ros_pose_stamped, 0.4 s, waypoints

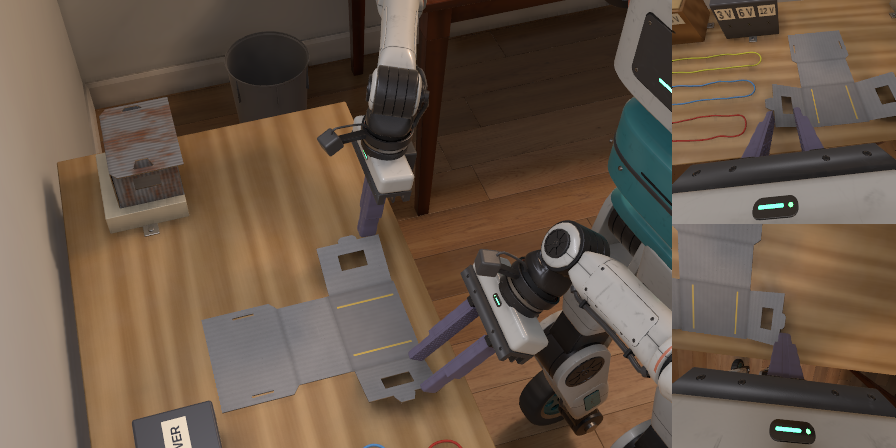R 454 -225 43, 13 -3 -99, -17 -99 1, 0. L 494 28 48, 63 -16 -76, -16 -99 7, 37. Base. Camera 847 561 1083, -26 -59 -76, -90 43 -2
right_pose: {position: {x: 0.4536, y: -0.2253, z: 0.0434}, orientation: {x: 0.994, y: -0.083, z: 0.068, w: 0.011}}
right_gripper: {position: 0.0000}
left_pose: {position: {x: 0.4938, y: 0.0284, z: 0.0477}, orientation: {x: 0.937, y: -0.062, z: 0.339, w: 0.061}}
left_gripper: {position: 0.0370}
base: {forward: 0.0000, left: 0.0000, turn_left: 0.000}

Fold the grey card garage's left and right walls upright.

right_pose: {position: {x: 0.4510, y: -0.2416, z: 0.0205}, orientation: {x: 0.994, y: -0.084, z: 0.073, w: -0.019}}
left_pose: {position: {x: 0.4961, y: 0.0448, z: 0.0266}, orientation: {x: 0.936, y: -0.048, z: 0.331, w: 0.108}}
left_gripper: {position: 0.0360}
base: {forward: -0.0005, left: 0.0000, turn_left: 0.000}
